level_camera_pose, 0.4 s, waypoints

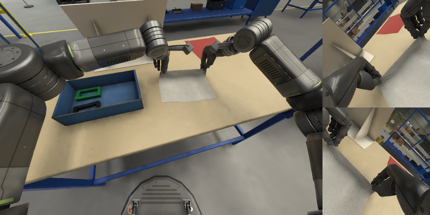R 212 323 470, -3 99 10, -34 -11 93, 0, tips 14 41 124, 22 51 126, 5 50 125, -13 47 122, -28 49 110. L 15 324 453, 2 99 11, -17 11 -98, 0, tips 16 -37 125, 22 -49 125, 4 -50 126, -13 -47 122, -27 -49 109. Base. Head 0 39. Camera 373, 0 82 57, 100 0 0
R553581368497599510466489593000t500500500i500500500m500500500r500500500l500500500 L504581363502599511483511402000t500500500i500500500m500500500r500500500l500500500 B500500500 E500500

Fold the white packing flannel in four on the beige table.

R554577361494599516467483593000t505529487i497481491m500492496 L504577357502599516483516403000t503468486i497517492m501509496r500499500
